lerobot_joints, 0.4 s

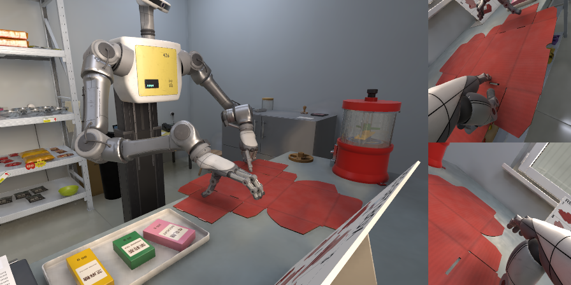R joints 26 24 -34 94 7 -56 36, 714 -161 833, 23 5 -97, 95 19 24, 104, tips 6 -39 115, 25 142 112, 7 143 112, -12 143 108. L joints 16 41 -44 122 29 -74 27, 503 179 800, -12 7 -99, -84 53 14, 0, tips 29 -91 94, 31 -155 105, 5 -44 70, -11 -41 63. Torso joints 766. Base. Camera 1114 -642 1165, -68 69 -25, 71 70 0
{"right_j1.pos": 25.7, "right_j2.pos": 23.9, "right_j3.pos": -34.3, "right_j4.pos": 93.8, "right_j5.pos": 7.2, "right_j6.pos": -56.2, "right_j7.pos": 35.8, "right_grip.pos": 100, "right_thumb_x.pos": 5.7, "right_thumb_y.pos": -39.2, "right_thumb_z.pos": 114.6, "right_index_x.pos": 24.8, "right_index_y.pos": 142.3, "right_index_z.pos": 111.6, "right_middle_x.pos": 6.7, "right_middle_y.pos": 142.6, "right_middle_z.pos": 112.0, "right_ring_x.pos": -11.5, "right_ring_y.pos": 143.4, "right_ring_z.pos": 108.1, "left_j1.pos": 16.4, "left_j2.pos": 41.2, "left_j3.pos": -43.8, "left_j4.pos": 122.0, "left_j5.pos": 28.6, "left_j6.pos": -73.7, "left_j7.pos": 26.9, "left_grip.pos": 0, "left_thumb_x.pos": 28.9, "left_thumb_y.pos": -91.1, "left_thumb_z.pos": 93.9, "left_index_x.pos": 30.9, "left_index_y.pos": -154.9, "left_index_z.pos": 104.7, "left_middle_x.pos": 5.3, "left_middle_y.pos": -43.6, "left_middle_z.pos": 69.6, "left_ring_x.pos": -10.6, "left_ring_y.pos": -41.1, "left_ring_z.pos": 63.3, "t1.pos": 765.6, "forward.pos": 0.0, "left.pos": 0.0, "turn_left.pos": 0.0}

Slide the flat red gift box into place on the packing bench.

{"right_j1.pos": 25.8, "right_j2.pos": 25.8, "right_j3.pos": -33.4, "right_j4.pos": 89.3, "right_j5.pos": 10.2, "right_j6.pos": -50.5, "right_j7.pos": 33.2, "right_grip.pos": 100, "right_thumb_x.pos": 5.8, "right_thumb_y.pos": -39.5, "right_thumb_z.pos": 114.2, "right_index_x.pos": 24.7, "right_index_y.pos": 142.5, "right_index_z.pos": 112.2, "right_middle_x.pos": 6.7, "right_middle_y.pos": 142.5, "right_middle_z.pos": 112.0, "right_ring_x.pos": -11.5, "right_ring_y.pos": 143.4, "right_ring_z.pos": 108.1, "left_j1.pos": 17.0, "left_j2.pos": 41.1, "left_j3.pos": -44.3, "left_j4.pos": 121.5, "left_j5.pos": 29.5, "left_j6.pos": -74.8, "left_j7.pos": 26.7, "left_grip.pos": 0, "left_thumb_x.pos": 28.3, "left_thumb_y.pos": -90.0, "left_thumb_z.pos": 94.4, "left_index_x.pos": 26.0, "left_index_y.pos": -149.6, "left_index_z.pos": 110.0, "left_middle_x.pos": 5.4, "left_middle_y.pos": -43.2, "left_middle_z.pos": 69.7, "left_ring_x.pos": -10.6, "left_ring_y.pos": -41.1, "left_ring_z.pos": 63.2, "t1.pos": 765.4, "forward.pos": 0.0, "left.pos": -0.3, "turn_left.pos": 0.0}
